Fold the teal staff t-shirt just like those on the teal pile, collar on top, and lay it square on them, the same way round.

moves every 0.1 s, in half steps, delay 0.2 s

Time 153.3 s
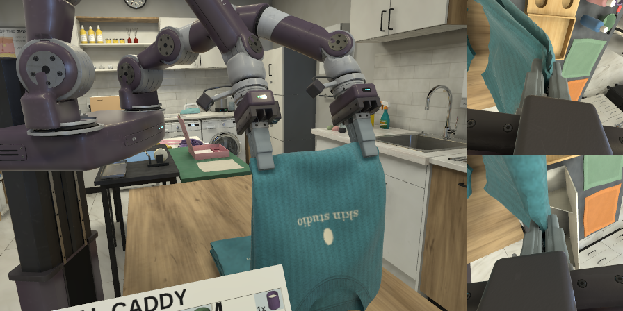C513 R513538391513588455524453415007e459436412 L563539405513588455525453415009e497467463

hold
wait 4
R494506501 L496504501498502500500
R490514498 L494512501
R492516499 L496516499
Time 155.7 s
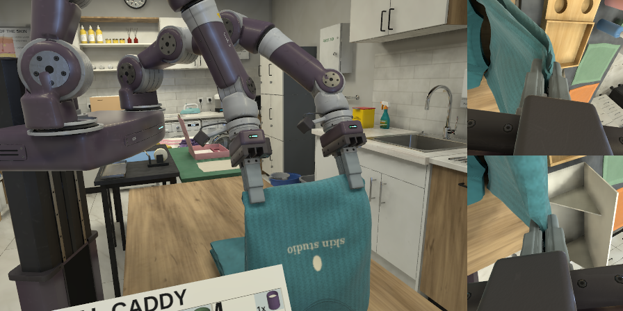C513 R509557400513588455524453415007e466447418 L560558414513588454524453415009e499470466

R490514531502500500500 L490514531502500500500
R490514533 L490516533
R490514531 L490514531
R488514528502500500500 L488514530502500500500
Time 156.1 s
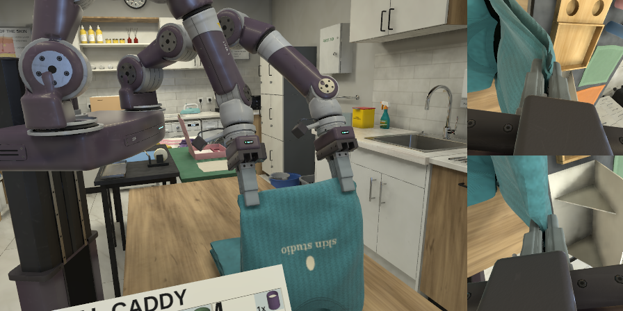C513 R507561406512589456524455414007e466450421 L558562421512589456524454414009e500469469

R488516528 L488516530
R489516526 L491516527
R491516527502500500500 L491514525502500500500
R491516525 L491514527
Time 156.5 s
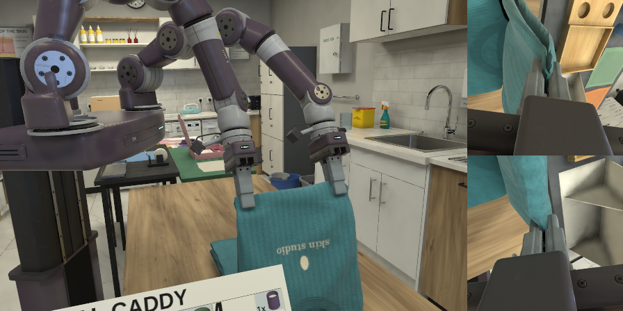C513 R505565413512590457524455414007e467452426 L556566427512589457524455414009e500468472

R491514525 L491514525
R490514522502500500500 L492514523
R490512520 L492514523502500500500
R492512519502500500500 L492512521
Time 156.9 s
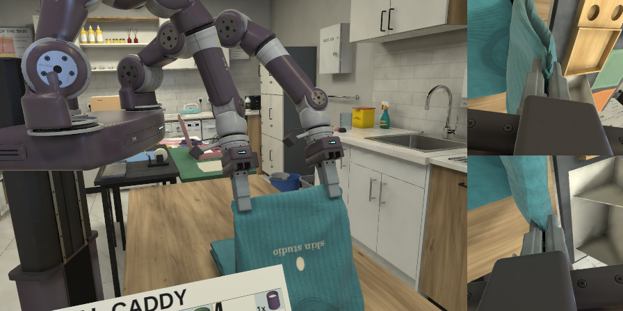C513 R504568418512590458524456413007e467455429 L555569432512590458524456413009e501469474

R492512519 L492510519
R493510517502500500500 L495508517502500500500
R493508515 L495508515
R493508515502500500500 L493508515
